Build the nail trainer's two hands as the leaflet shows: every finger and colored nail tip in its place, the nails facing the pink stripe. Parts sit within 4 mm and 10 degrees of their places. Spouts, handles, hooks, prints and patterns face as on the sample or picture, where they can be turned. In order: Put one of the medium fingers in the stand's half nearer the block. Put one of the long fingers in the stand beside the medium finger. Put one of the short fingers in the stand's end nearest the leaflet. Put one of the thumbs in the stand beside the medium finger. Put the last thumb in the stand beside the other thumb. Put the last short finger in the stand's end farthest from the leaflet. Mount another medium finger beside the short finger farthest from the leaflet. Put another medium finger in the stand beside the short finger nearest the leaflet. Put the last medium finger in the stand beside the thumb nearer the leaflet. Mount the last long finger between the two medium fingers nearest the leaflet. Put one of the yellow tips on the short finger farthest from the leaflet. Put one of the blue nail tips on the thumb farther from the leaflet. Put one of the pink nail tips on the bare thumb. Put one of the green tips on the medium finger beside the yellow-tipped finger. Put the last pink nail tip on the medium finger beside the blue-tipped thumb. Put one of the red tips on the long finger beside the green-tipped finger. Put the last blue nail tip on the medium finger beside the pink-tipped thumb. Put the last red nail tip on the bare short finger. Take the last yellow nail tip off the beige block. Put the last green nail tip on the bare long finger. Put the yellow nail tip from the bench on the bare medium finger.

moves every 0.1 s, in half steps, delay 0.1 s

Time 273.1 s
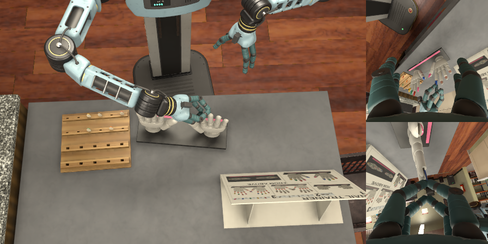C570 R519808373578561514496482598000t519495629i519506630m481504630r481495630e410765403 L545793418482596481571500430112t518566631i519434631m481434631r481566631e615765469

R504518500
R503516501t500523485i501461467
hold
hold
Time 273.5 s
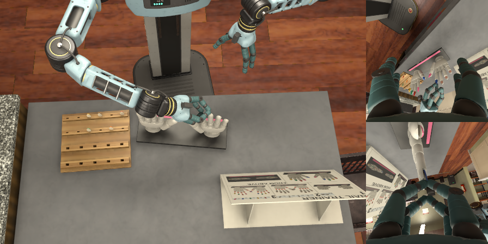C570 R520809373578561514497482598000t518495629i519506630m481504630r481495630e411766403 L545793418482596481571500430112t518566631i519434631m481434631r481566631e615765469

hold
hold
R503512501
R503514501
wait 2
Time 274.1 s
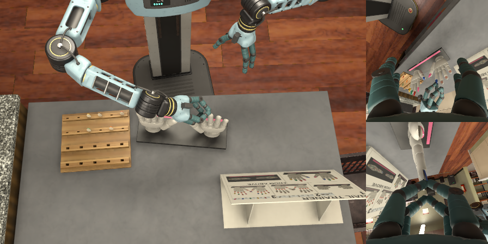C570 R520809373578561514497482598000t518495629i519507630m481504630r481495630e411766403 L545793418482596481571500430112t518566631i519434631m481434631r481566631e615765469

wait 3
R501506502t500512494i500477486m500479487r500521487
R499502503t501500500i500499500m500499500r500499500
R499500503t500498500i500502500m500502500r500498500
R499496503t500496500i500503500m500503500r500497500
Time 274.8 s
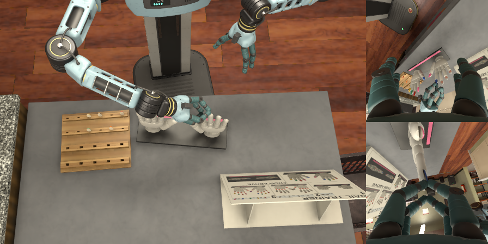C570 R520809373578561514497482598000t518495629i519509631m481505630r481493630e411766403 L545793418482597481571500430112t518566631i519434631m481434631r481566631e615765469

R493480504e495484503
R484456504
R457432510m500502500r500498500
R427420517500498500500t500498501i500501500m500503500r500497500
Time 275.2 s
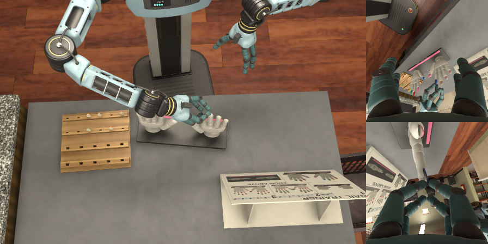C570 R519806373578561514497482598003t518492629i519511631m481508630r481491630e408762404 L545793418481596481571500430112t518566631i519434631m481434631r481566631e615765469

R390428524499496503500t501497501m500504500
R361446528t501494502i500504501m500506501r500495501
R343472534500496504500i500503500
R337494535500494504500i500503500
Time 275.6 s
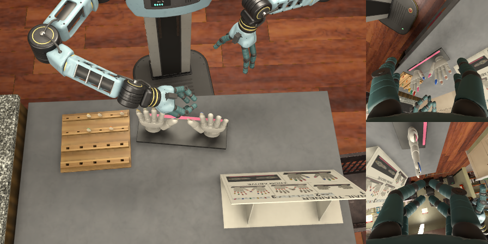C570 R502795377577562514497482598009t519488630i519513631m481512631r481488631e392759413 L545793418481596481571500430112t518566631i519434631m481434631r481566631e615765469

R337512535
R337528535500494504500t500499500
R339544536500494504500
R344558535500494504500
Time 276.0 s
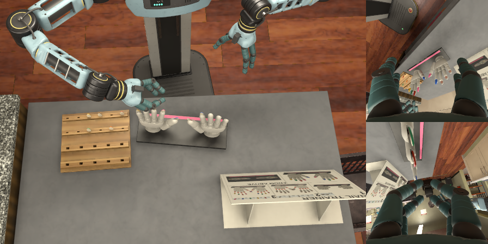C570 R476797382576563515495483598013t519485631i519515631m481515631r481486631e376763429 L545793418481596481571500430112t518566631i519434631m481434631r481566631e615765469

R354576534500494504500
R369592531498494505500
R397604524
R427610517500496504500
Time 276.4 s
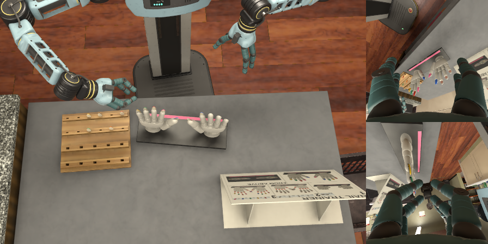C570 R453809388574565517493483598014t519485631i519515631m481515631r481486631e368766443 L545793418481596481571500430112t518566631i519434631m481434631r481566631e615765469

R460604510
R483594507
R495584503
R497578504
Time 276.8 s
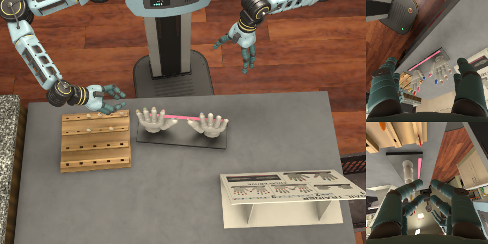C570 R446825389574565518491483598014t519485631i519515631m481515631r481486631e369769443 L545793418482597481571500430112t518566631i519434631m481434631r481566631e615765469

R499570503
R499560503e509508479
R499546503e507504485
R501530502
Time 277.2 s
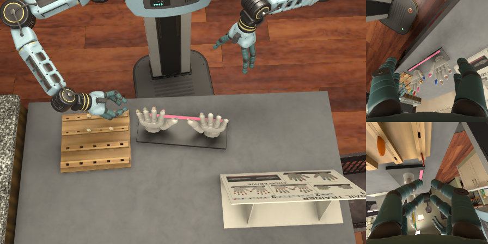C570 R446837389573565518491482598014t519485631i519515631m481515631r481486631e370770440 L545793418482597481571500430112t518566631i519434631m481434631r481566631e615765469

hold
hold
hold
hold
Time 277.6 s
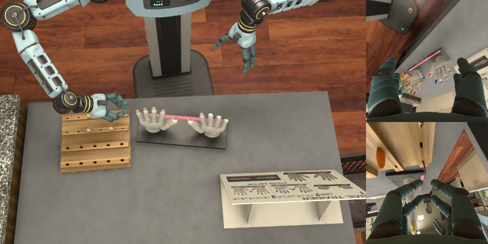C570 R446840389573566518492483598014t519485631i519515631m481515631r481486631e370770439 L545793418482597481571500430112t518566631i519434631m481434631r481566631e615765469

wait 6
R501500502
hold
hold
R501510502
R501522502
R501530502
R501528502
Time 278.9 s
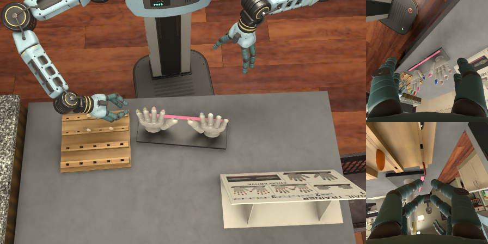C570 R446842389573566518491483598014t519485631i519515631m481515631r481486631e371771438 L545793418482597481571500430112t518566631i519434631m481434631r481566631e615765469

R499520503
hold
hold
Rt500505500i500495500m500495500r500505500
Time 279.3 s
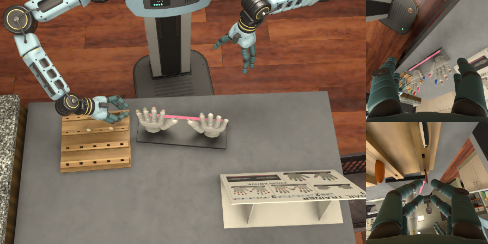C570 R446845389573566518492483598014t519485631i519515631m481515631r481486631e371772437 L545793418482597481571500430112t518566631i519434631m481434631r481566631e615765469

hold
Rt500505500m500495500r500505500
Rt500505500i500495500m500495500r500505500
Rt500505500i500495500m500495500r500505500
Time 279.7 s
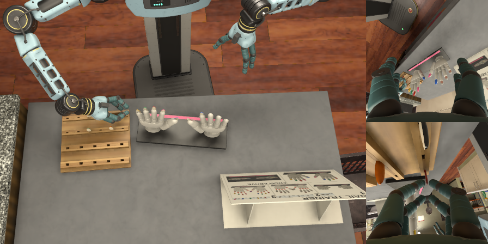C570 R446845389573566518492483598004t519490631i519511631m481510631r481490631e371772437 L545793418482597481571500430112t518566631i519434631m481434631r481566631e615765469

R501498502t500505500i500495500m500495500r500505500
Rt500505498i500492497m500493497r500507497
Rt500515491i500476486m500477486r500523486
Rt500524483i500464472m500465472r500535472
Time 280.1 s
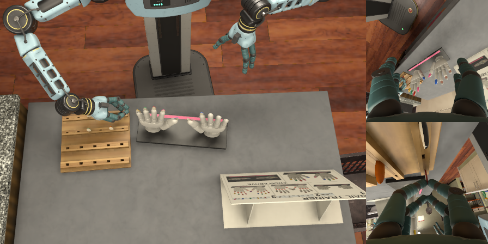C570 R446845389573566518492483598000t519493631i519508632m481506631r481494631e371772437 L545793418482597481571500430112t518566631i519434631m481434631r481566631e615765469

Rt500526481i500461467m500463468r500537468
Rt500525483m500463469r500537469
R501494502i500462468
R501486502t500520488i500467476m500469477r500531477
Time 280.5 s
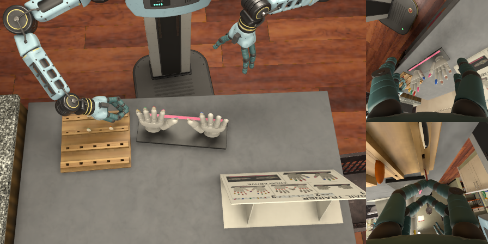C570 R446845389573566518492483598000t519495629i519507630m481505630r481495630e371772437 L545793418482597481571500430112t518566631i519434631m481434631r481566631e615765469

R500476500t500515492i500474484m500476484r500524484
R500468500t500511495i500480489m500482490r500518490
R499466503
R499468503
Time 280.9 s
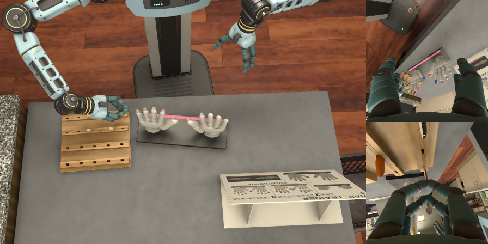C570 R446841389573566518492483598000t519494630i519507631m481505630r481495630e370771439 L545793418482597481571500430112t518566631i519434631m481434631r481566631e615765469

R499478503
hold
R501494502
hold
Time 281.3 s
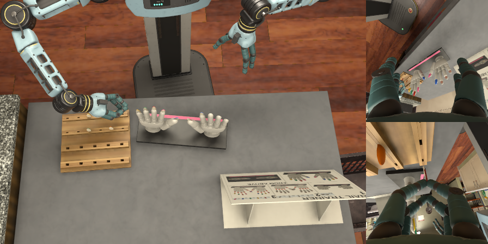C570 R446838389573566518492483598000t519494630i519507631m481505630r481495630e370770439 L545793418482597481571500430112t518566631i519434631m481434631r481566631e615765469

hold
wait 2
R501480502
R501458502
R501434502
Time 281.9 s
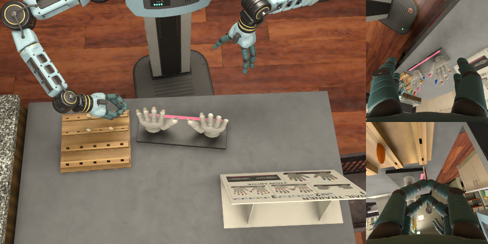C570 R446837389573566518492483598000t519494630i519507631m481505630r481495630e370770440 L545793418482597481571500430112t518566631i519434631m481434631r481566631e615765469

R504418503
R518402499
R539392497501500502500t499515492i500476485m500477486r500523486
R572388490502502504500t499517491i500472482m500473483r500527483
